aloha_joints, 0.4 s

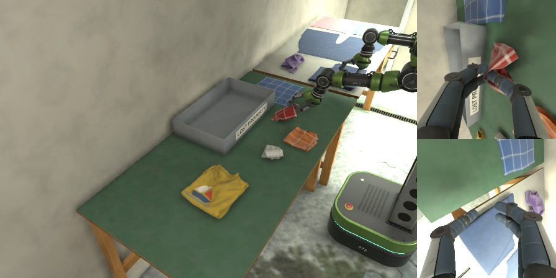R joints -10 -17 108 11 -93 20, 418 -151 132, 58 4 -81, 79 -24 56, 30, tips 0 -24 145, 12 23 147, -12 23 147. L joints 2 -6 86 0 -66 -2, 549 234 93, 81 0 -58, -58 0 -81, 0, tips 0 8 145, 12 -5 146, -12 -4 146. Torso joints 813. Base. Camera 31 1598 1004, 48 -61 -62, -80 -59 -4
[0.037, -0.108, 1.504, 0.008, -1.146, -0.041, 0.00, 0.000, 0.008, 0.145, 0.012, -0.005, 0.146, -0.012, -0.004, 0.146, -0.166, -0.305, 1.892, 0.194, -1.618, 0.344, 0.24, 0.000, -0.024, 0.145, 0.012, 0.023, 0.147, -0.012, 0.023, 0.147, 0.813, 0.000, 0.000, 0.000]

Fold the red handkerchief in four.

[0.041, -0.123, 1.449, 0.014, -1.065, -0.047, 0.00, 0.000, -0.006, 0.138, 0.012, 0.007, 0.141, -0.012, 0.006, 0.141, -0.166, -0.305, 1.892, 0.194, -1.618, 0.344, 0.24, 0.000, -0.024, 0.145, 0.012, 0.023, 0.147, -0.012, 0.024, 0.147, 0.813, 0.000, 0.000, 0.000]
